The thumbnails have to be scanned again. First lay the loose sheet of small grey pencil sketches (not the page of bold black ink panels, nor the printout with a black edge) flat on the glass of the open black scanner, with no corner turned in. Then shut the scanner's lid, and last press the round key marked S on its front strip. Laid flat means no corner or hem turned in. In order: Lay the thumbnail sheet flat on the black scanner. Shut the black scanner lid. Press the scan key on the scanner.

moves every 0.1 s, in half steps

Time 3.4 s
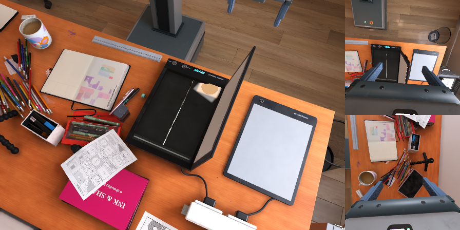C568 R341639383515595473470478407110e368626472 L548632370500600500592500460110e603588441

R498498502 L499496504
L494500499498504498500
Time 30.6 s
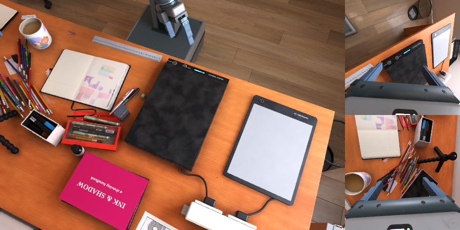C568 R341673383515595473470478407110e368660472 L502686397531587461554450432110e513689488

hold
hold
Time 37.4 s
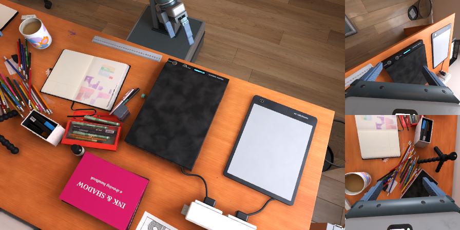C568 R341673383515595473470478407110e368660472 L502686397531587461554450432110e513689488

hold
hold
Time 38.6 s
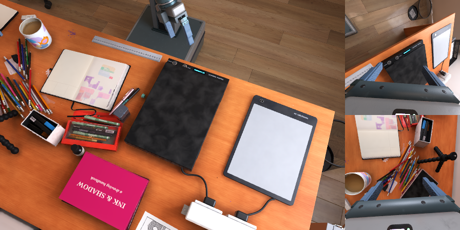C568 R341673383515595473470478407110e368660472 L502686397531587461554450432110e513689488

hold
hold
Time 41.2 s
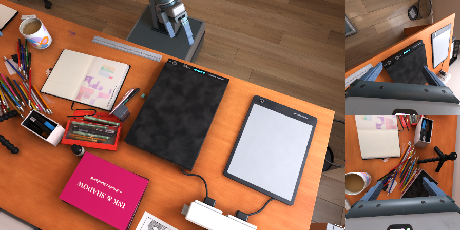C568 R341673383515595473470478407110e368660472 L502686397531587461554450432110e513689488

hold
hold
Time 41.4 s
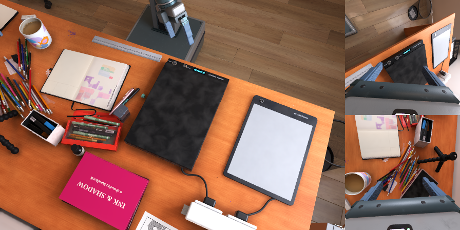C568 R341673383515595473470478407110e368660472 L502686397531587461554450432110e513689488

hold
hold
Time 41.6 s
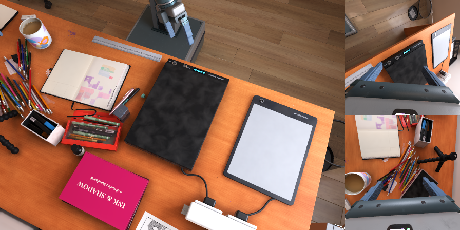C568 R341673383515595473470478407110e368660472 L502686397531587461554450432110e513689488

hold
hold
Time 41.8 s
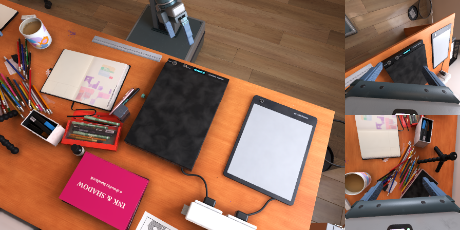C568 R341673383515595473470478407110e368660472 L502686397531587461554450432110e513689488

hold
hold
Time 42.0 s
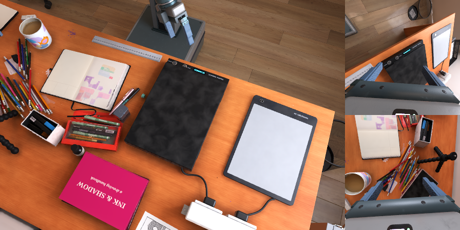C568 R341673383515595473470478407110e368660472 L502686397531587461554450432110e513689488

hold
hold
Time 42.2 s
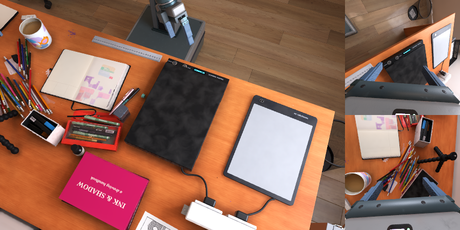C568 R341673383515595473470478407110e368660472 L502686397531587461554450432110e513689488

hold
hold
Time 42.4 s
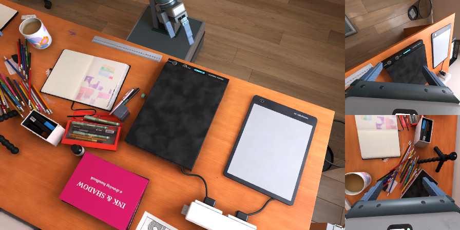C568 R341673383515595473470478407110e368660472 L502686397531587461554450432110e513689488

hold
hold
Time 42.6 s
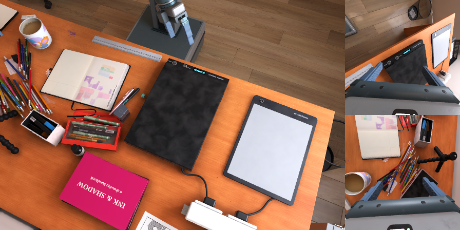C568 R341673383515595473470478407110e368660472 L502686397531587461554450432110e513689488

hold
hold
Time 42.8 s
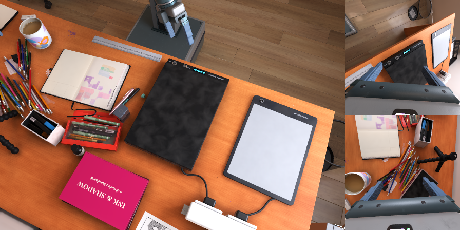C568 R341673383515595473470478407110e368660472 L502686397531587461554450432110e513689488

hold
hold
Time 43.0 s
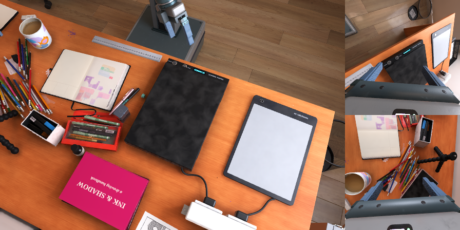C568 R341673383515595473470478407110e368660472 L502686397531587461554450432110e513689488

hold
hold
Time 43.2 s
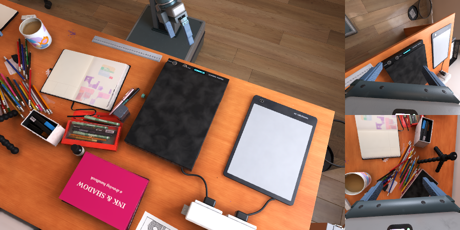C568 R341673383515595473470478407110e368660472 L502686397531587461554450432110e513689488

hold
hold
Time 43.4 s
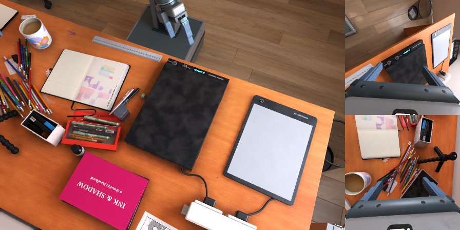C568 R341673383515595473470478407110e368660472 L502686397531587461554450432110e513689488

hold
hold
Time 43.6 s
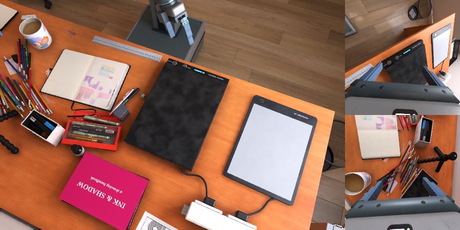C568 R341673383515595473470478407110e368660472 L502686397531587461554450432110e513689488

done
